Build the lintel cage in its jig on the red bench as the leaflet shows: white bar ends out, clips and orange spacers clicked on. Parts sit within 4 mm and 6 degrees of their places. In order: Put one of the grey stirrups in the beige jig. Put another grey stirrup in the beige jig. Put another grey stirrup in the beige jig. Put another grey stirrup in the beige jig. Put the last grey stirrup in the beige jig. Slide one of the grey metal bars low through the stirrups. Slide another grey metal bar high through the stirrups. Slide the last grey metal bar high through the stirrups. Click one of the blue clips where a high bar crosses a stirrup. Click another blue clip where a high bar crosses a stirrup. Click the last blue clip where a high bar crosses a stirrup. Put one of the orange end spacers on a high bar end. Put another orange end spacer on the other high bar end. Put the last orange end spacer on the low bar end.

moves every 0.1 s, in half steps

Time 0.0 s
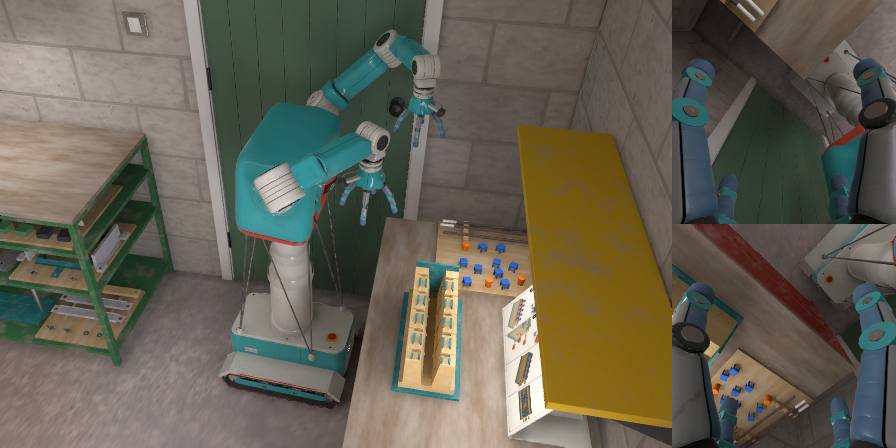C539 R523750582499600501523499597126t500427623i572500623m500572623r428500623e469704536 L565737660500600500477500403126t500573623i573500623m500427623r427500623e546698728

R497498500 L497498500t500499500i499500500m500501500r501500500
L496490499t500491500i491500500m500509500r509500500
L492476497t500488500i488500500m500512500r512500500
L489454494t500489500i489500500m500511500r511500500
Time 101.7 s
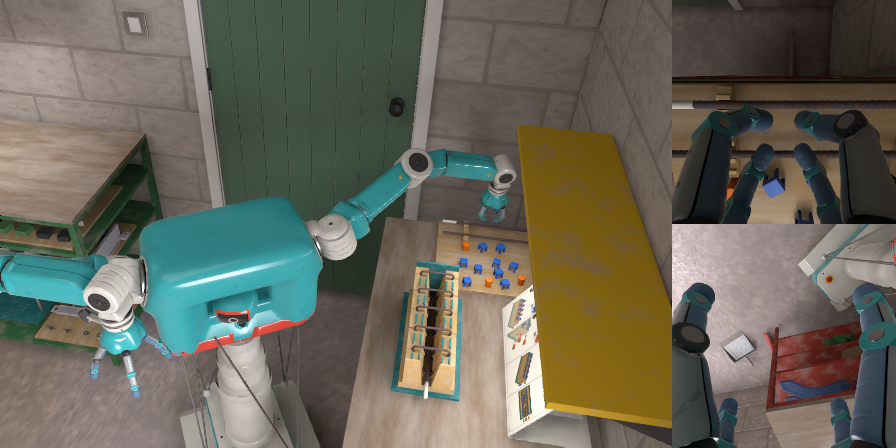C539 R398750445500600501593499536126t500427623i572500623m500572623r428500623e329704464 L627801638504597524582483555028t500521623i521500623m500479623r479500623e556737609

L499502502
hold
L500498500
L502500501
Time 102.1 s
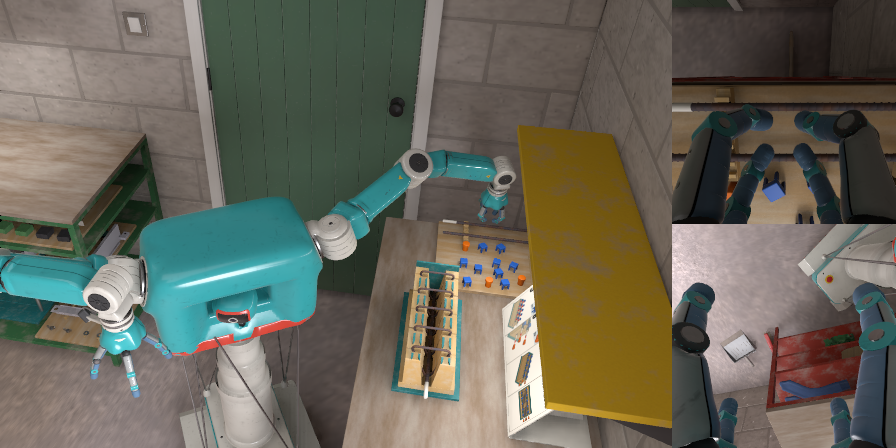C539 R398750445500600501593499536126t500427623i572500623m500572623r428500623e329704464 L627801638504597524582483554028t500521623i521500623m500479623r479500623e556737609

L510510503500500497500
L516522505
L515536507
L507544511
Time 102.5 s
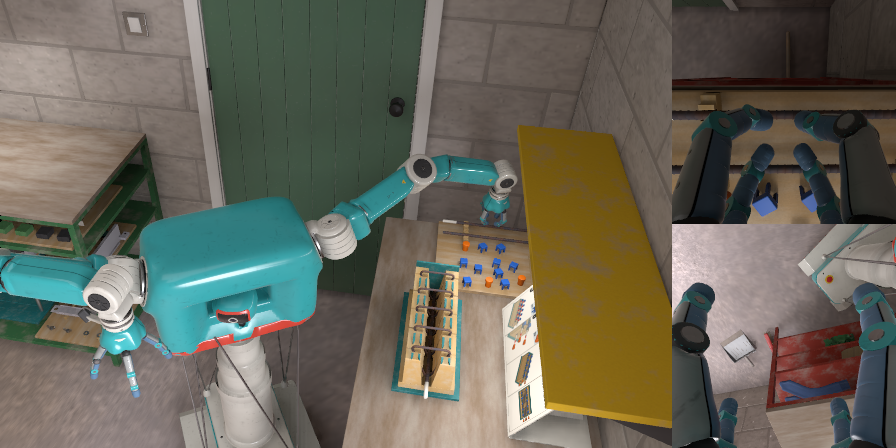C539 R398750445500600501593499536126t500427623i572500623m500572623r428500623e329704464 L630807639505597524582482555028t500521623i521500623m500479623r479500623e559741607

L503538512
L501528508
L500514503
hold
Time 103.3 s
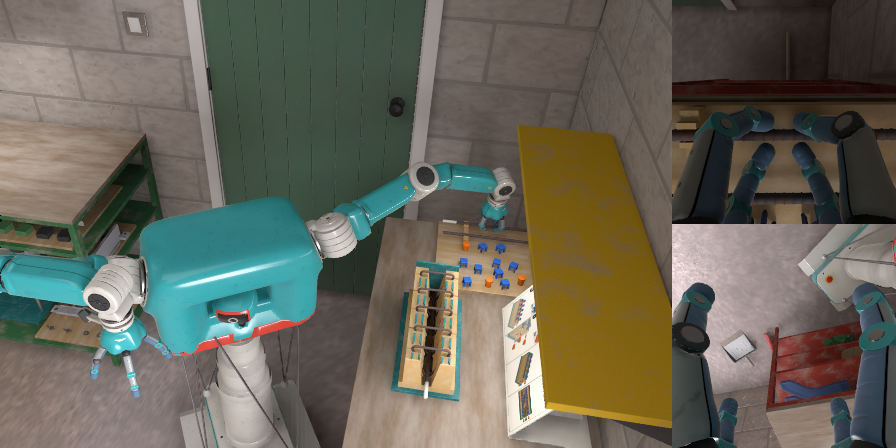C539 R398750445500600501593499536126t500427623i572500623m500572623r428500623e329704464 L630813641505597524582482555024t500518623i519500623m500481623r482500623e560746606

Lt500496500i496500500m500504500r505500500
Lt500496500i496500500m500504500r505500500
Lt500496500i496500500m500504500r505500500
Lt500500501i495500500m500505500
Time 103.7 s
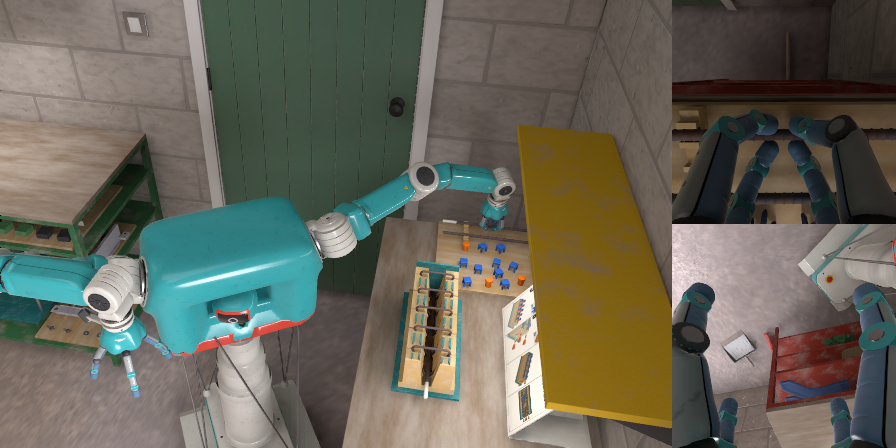C539 R398750445500600501593499536126t500427623i572500623m500572623r428500623e329704464 L630813641505597524582482555016t500514623i515500623m500485623r486500624e560746606

Lt500501500i499500500m500505500r500500499
Lt500498499i498500499m500501499r504500498
Lt500485492i480500488m500519488r522500487
Lt500474482i465500472m500533472r536500471
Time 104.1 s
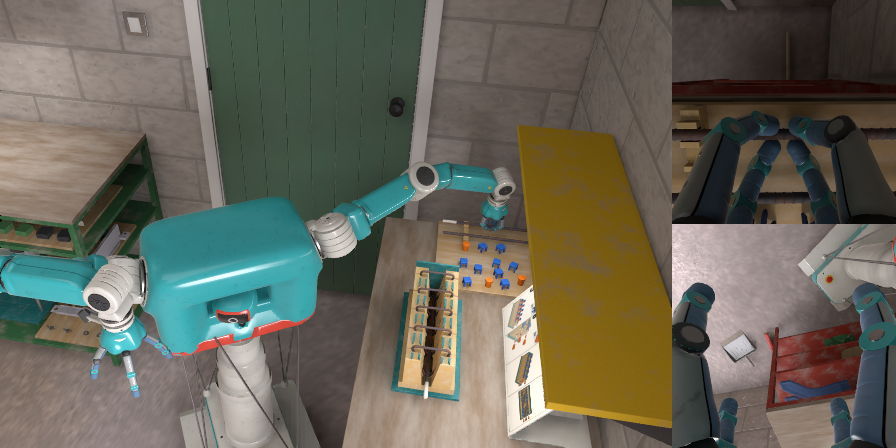C539 R398750445500600501593499536126t500427623i572500623m500572623r428500623e329703464 L630813641505597524582482555011t500513622i513500623m500489622r489500623e560746606

Lt500470475i460500460m500538461r540500459
Li461500459m500538460r540500458
hold
L500496500
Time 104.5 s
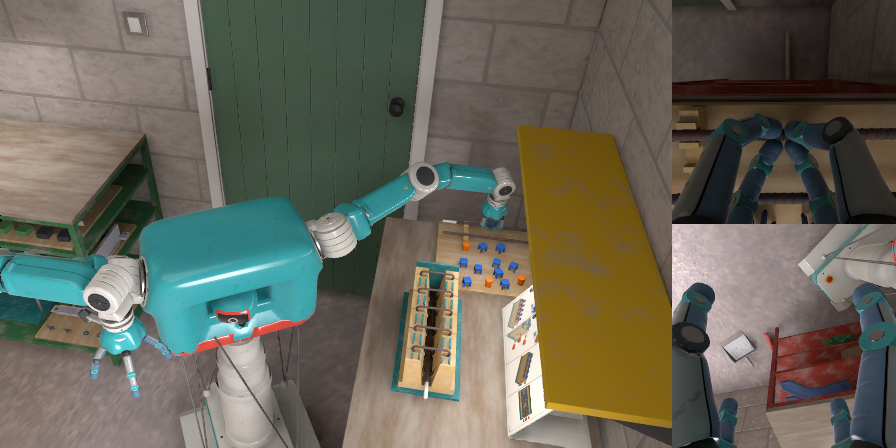C539 R398750445500600501593499536126t500427623i572500623m500572623r428500623e329704464 L630813641505597524582482554008t500510621i511500622m500489622r490500622e560746606

L500484500
L500470500
L500464500
L500468500
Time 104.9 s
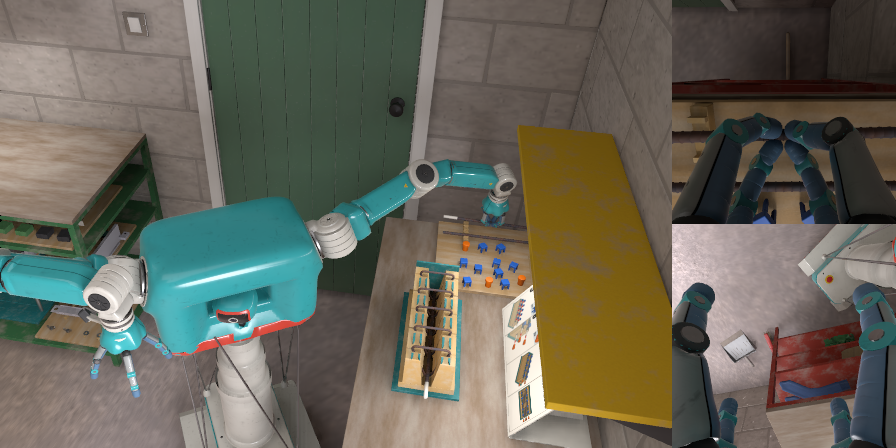C539 R398750445500600501593499536126t500427623i572500623m500572623r428500623e329703464 L630809641505597524582482554007t500510621i511500622m500490622r490500622e560744606

L500478500
hold
L499496502
hold
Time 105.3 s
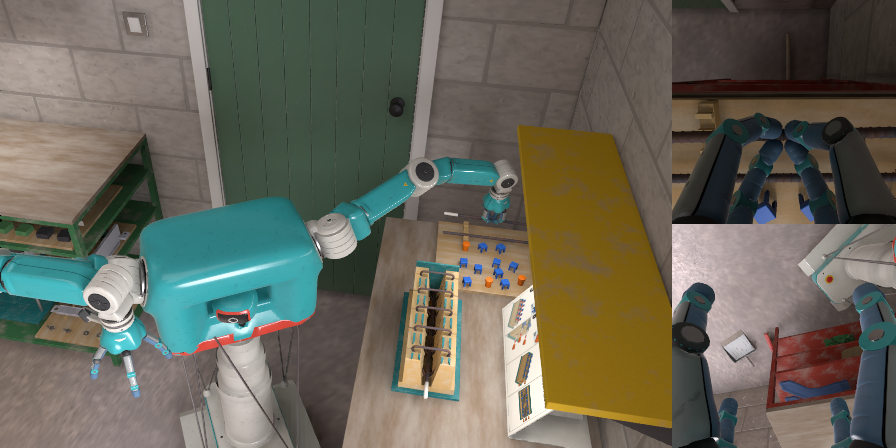C539 R398750445500600501593500536126t500427623i572500623m500572623r428500623e329703464 L630806641505597524582482554007t500510621i511500622m500490622r490500622e560743606

L499494502
L498484499
L498472493498504499500
L490460480497516500500e478478521
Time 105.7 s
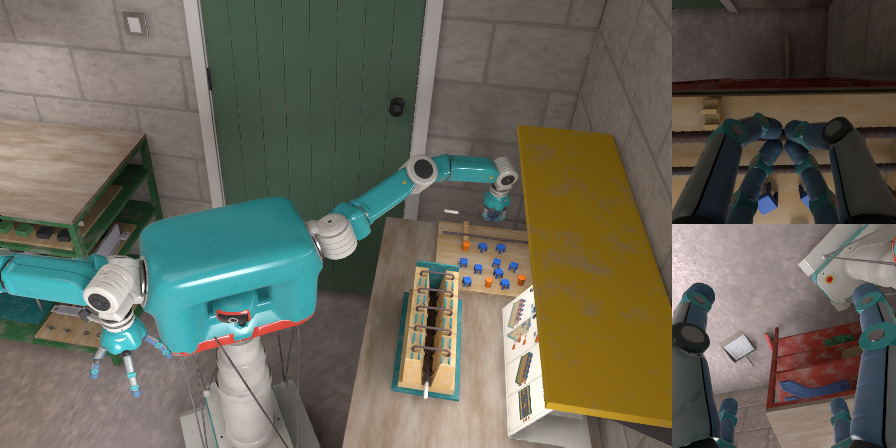C539 R398750445500600501593500536126t500427623i572500623m500572623r428500623e329703464 L630803639506597523584483552007t500510621i511500622m500490622r490500622e559741607

L484454465496528505500e468470525
L482452458494534505500
L480456454494536505500
L480466454494536505500
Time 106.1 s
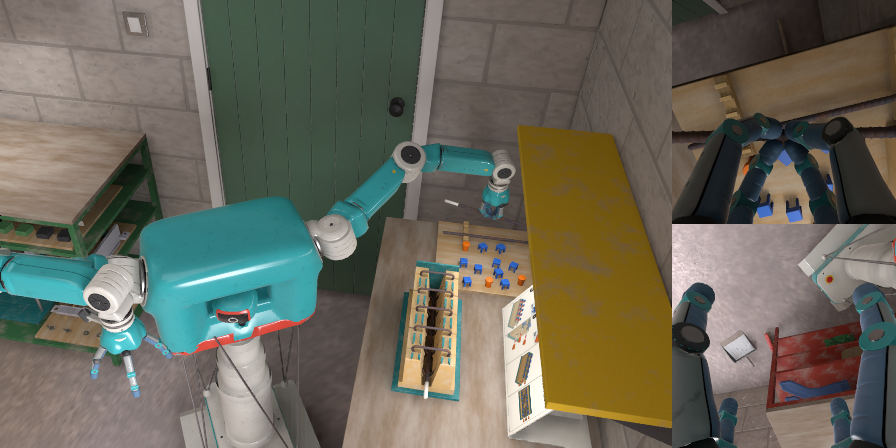C539 R398750445500600501593500536126t500427623i572500623m500572623r428500623e329703464 L626793630507598518595488529007t500510621i511500622m500490622r490500622e551734612

L478474453494536505500
L480478451492536507500
L480480454492536507500
L480482454494536505500
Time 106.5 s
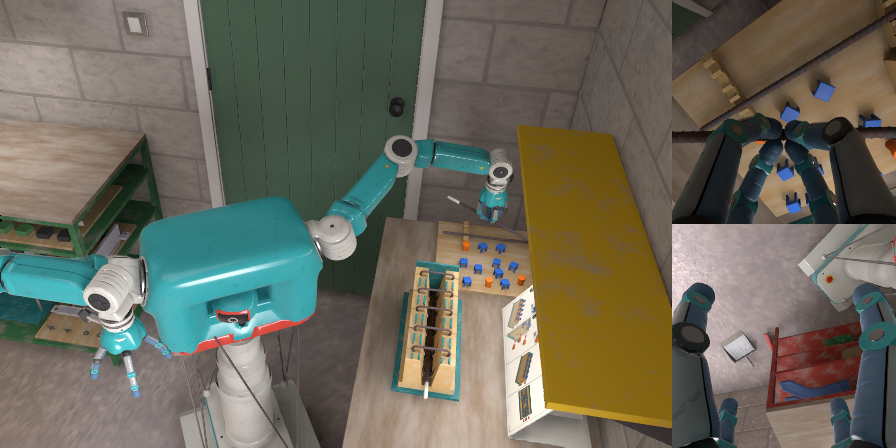C539 R398750445500600501593500536126t500427623i572500623m500572623r428500623e329703464 L621789619506599511600493502007t500510621i511500622m500490622r490500622e546731615

L480482454494538505500e484500511
L480480454492536507500e488504509
L481480452492536507500e492490501
L481482452494536505500e493472492
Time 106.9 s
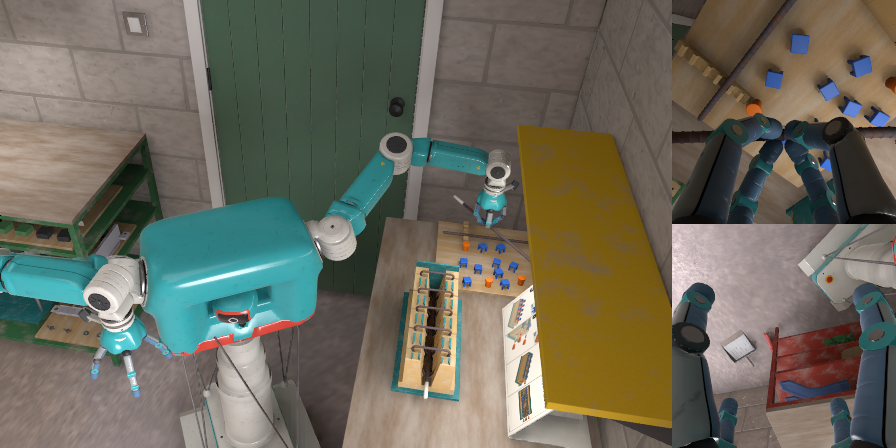C539 R398750445500600501593500536126t500427623i572500623m500572623r428500623e329704464 L617785608504600505596497474007t500510621i511500622m500490622r490500622e543729616

L480482451494536505500e493462487
L480484451495538506500e495462484
L480488454495538506500e497468485
L478490453494536505500e497472485
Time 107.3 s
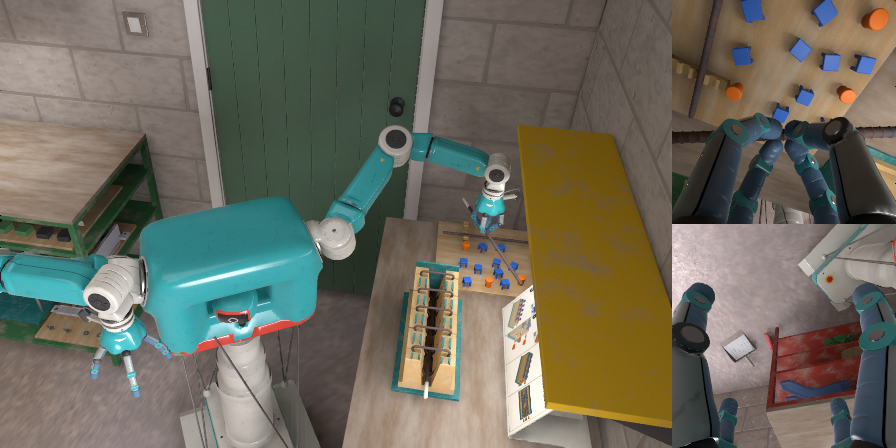C539 R398750445500600501593500536126t500427623i572500623m500572623r428500623e329703464 L612783597500600500585500447007t500510621i511500622m500490622r490500622e542722613

L480490451494536505500e497476485
L478492453496536505500e499484489
L478492453496536505500e501492496
L478488453496538505500
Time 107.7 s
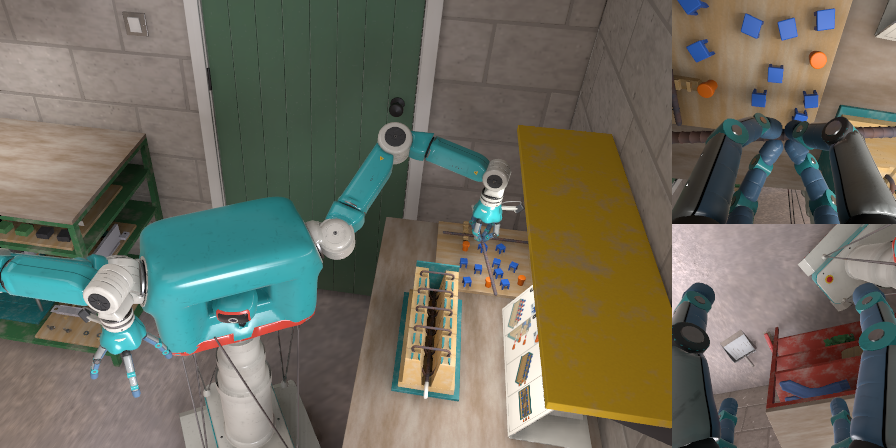C539 R398750445500600501593499536126t500427623i572500623m500572623r428500623e329703464 L608782587496600498567501426007t500510621i511500622m500490622r490500622e541718610

L478486453496538505500
L478488453499536504500
L477488452499536504500
L477488452499536504500
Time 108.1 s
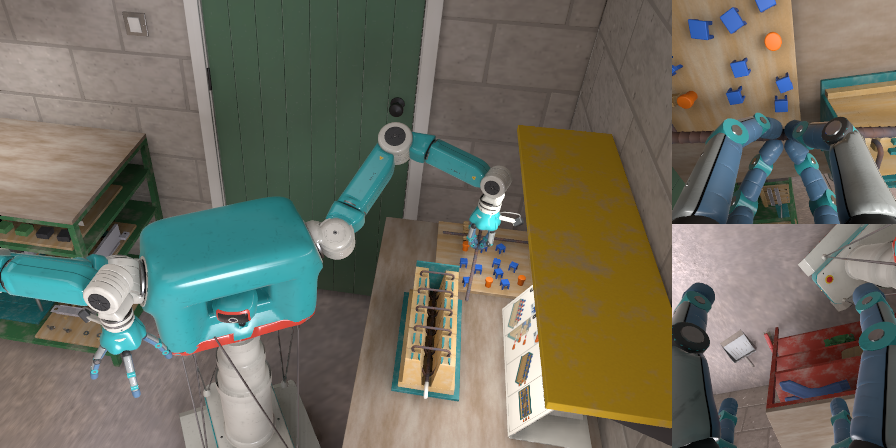C539 R398750445500600501593500536126t500427623i572500623m500572623r428500623e329703464 L602780576493600499543502410007t500510621i511500622m500490622r490500622e542717610

L477488452499538504500
L475490450499538502500
L475492450500536503500
L477492452500536503500e518510493
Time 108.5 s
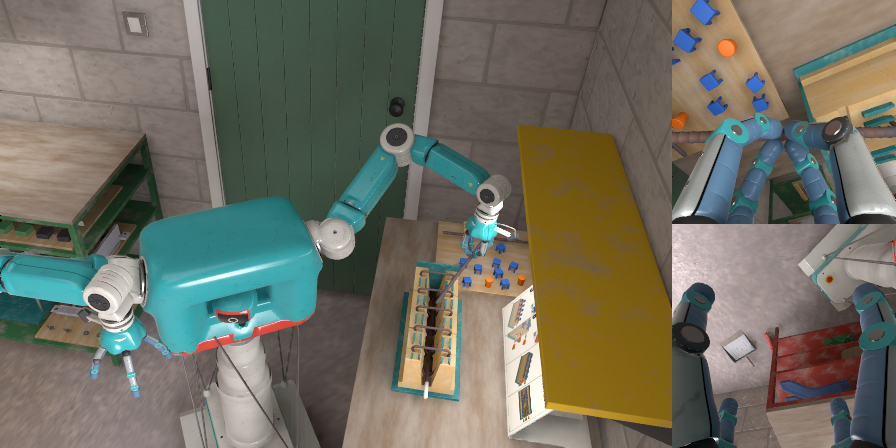C539 R398750445500600501593499536126t500427623i572500623m500572623r428500623e329703464 L597778565491600502515504401007t500510621i511500622m500490622r490500622e544718608

L475494450500538503500
L474494449500538503500
L475494450502536501500
L475494450502536501500
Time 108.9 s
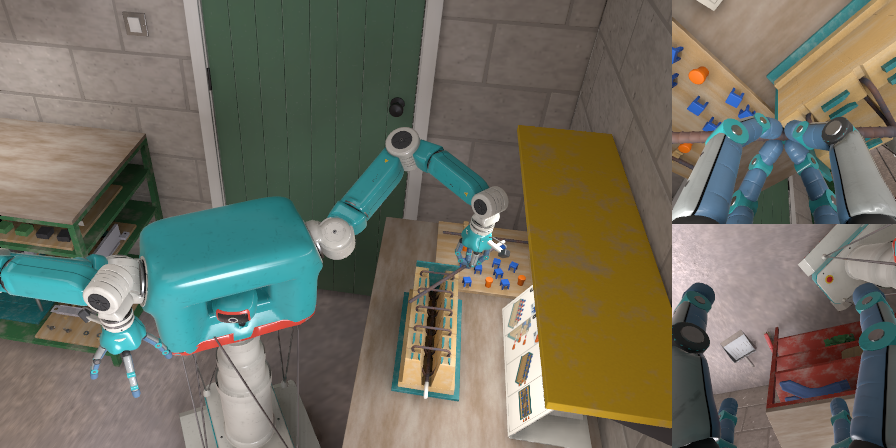C539 R398750445500600501593499536126t500427623i572500623m500572623r428500623e329703464 L592778553491599506486505401007t500510621i511500622m500490622r490500622e549719606

L474494452500536503500
L474494452502538501500
L474494449502538501500
L474494449502538501500
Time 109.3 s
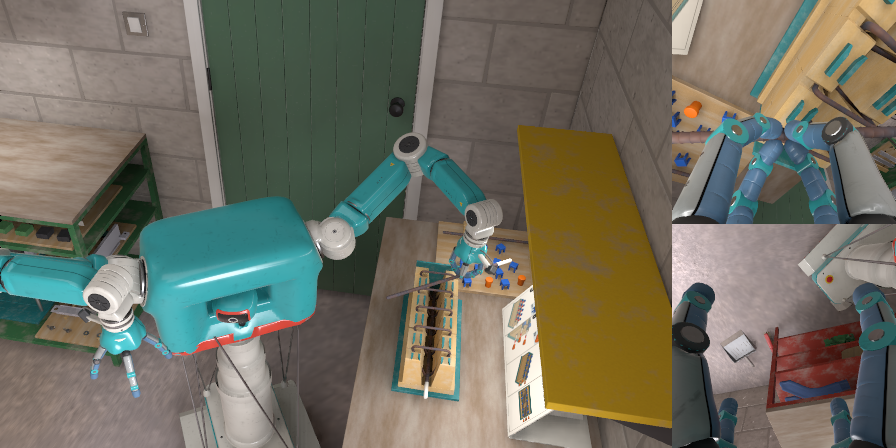C539 R398750445500600501593499536126t500427623i572500623m500572623r428500623e329703464 L586777542493599510458506409007t500510621i511500622m500490622r490500622e554721601

L475494450502536501500
L475496450500536503500
L477496452500536503500
L476496449500538500500
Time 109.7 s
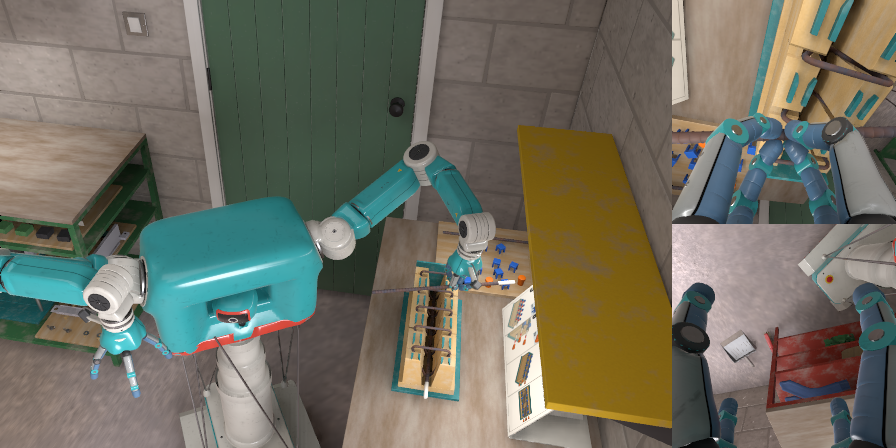C539 R398750445500600501593499536126t500427623i572500623m500572623r428500623e329703464 L581777531495599513434507425007t500510621i511500622m500490622r490500622e561724595

L476496449500538500500
L478496450502538501500
L480496451502538501500
L479496448499536502500
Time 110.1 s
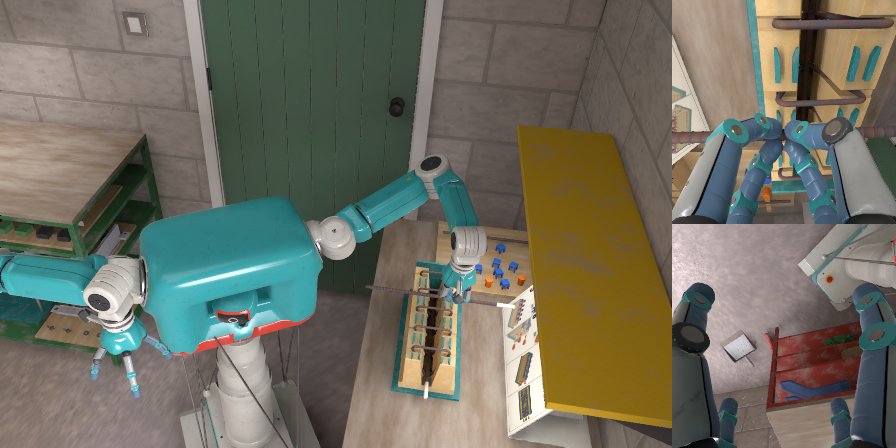C539 R398750445500600501593499536126t500427623i572500623m500572623r428500623e329703464 L576776520499599515415507448007t500510621i511500622m500490622r490500622e568728586

L479496448499538502500
L481496450502538501500
L481498450502536501500
L481498450499536502500
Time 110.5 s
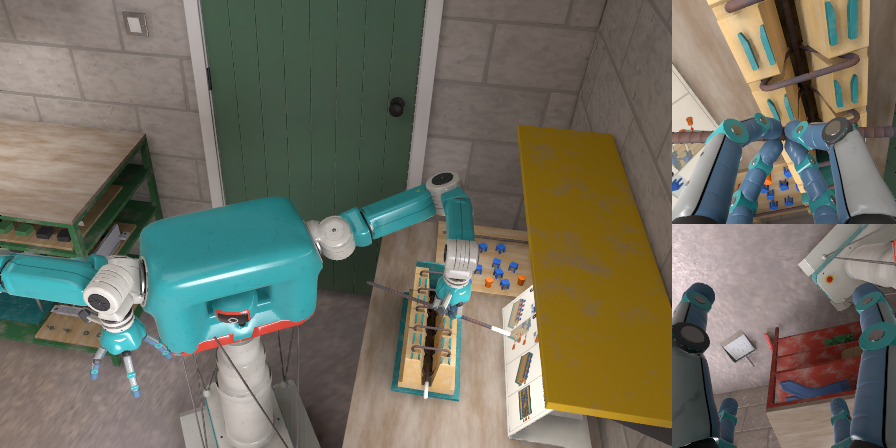C539 R398750445500600501593499536126t500427623i572500623m500572623r428500623e329703464 L572777508503599515404507474007t500510621i511500622m500490622r490500622e574733574

L481498450499538502500
L484498449500538500500
L484498449499536502500e510514445
L482498448499536502500e506510446
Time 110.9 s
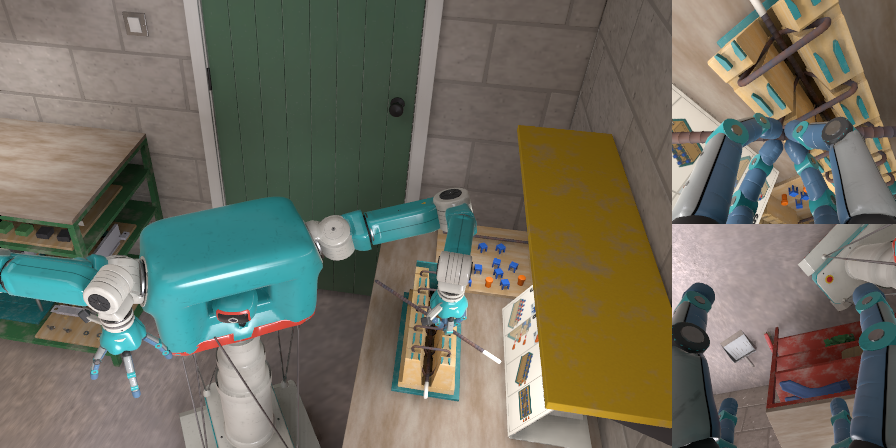C539 R398750445500600501593499536126t500427623i572500623m500572623r428500623e329703464 L568777497506599513400506502007t500510621i511500622m500490622r490500622e578737562

L482496448499538502500
L484498449499538502500
L485498448499538502500
L484498449499538502500e496502449
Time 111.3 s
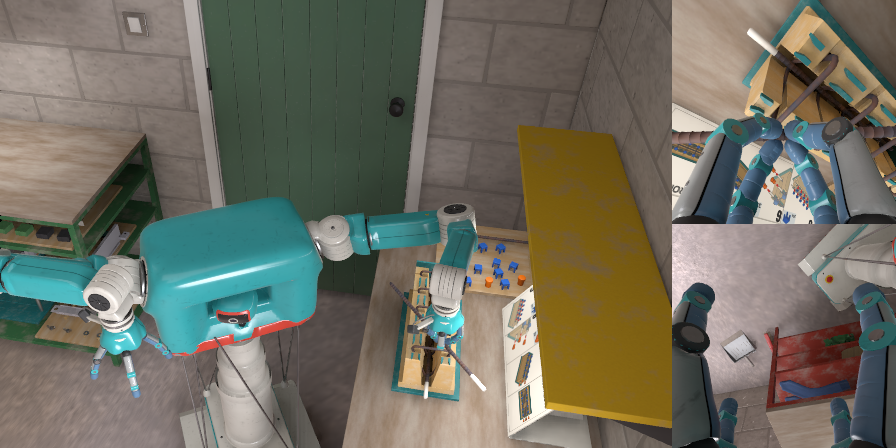C539 R398750445500600501593499536126t500427623i572500623m500572623r428500623e329704464 L565777485508599510405505531007t500510621i511500622m500490622r490500622e578740549

L484498449497538500500e494498452
L484498449497536500500e493498454
L485500451500536500500e490492454
L485498448500538500500e489494456
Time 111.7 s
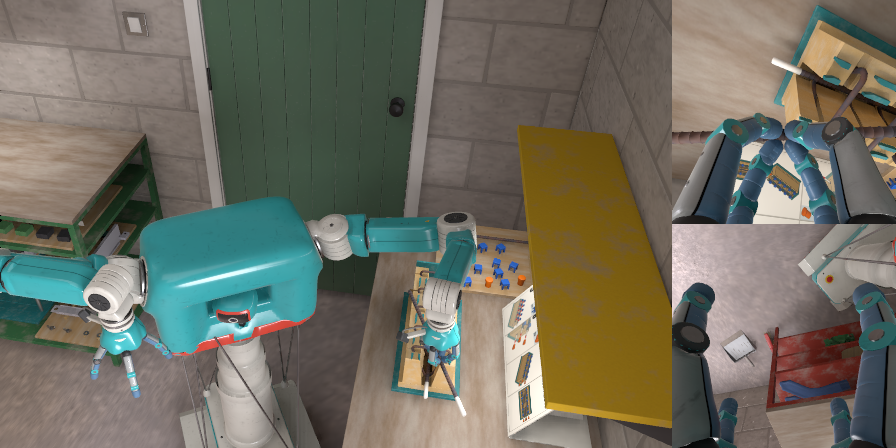C539 R398750445500600501593500536126t500427623i572500623m500572623r428500623e329703464 L561778473511599506418505557007t500510621i511500622m500490622r490500622e577739539

L484496449499538502500
L484498449499536502500
L485498451499536502500
L486498459499530502500
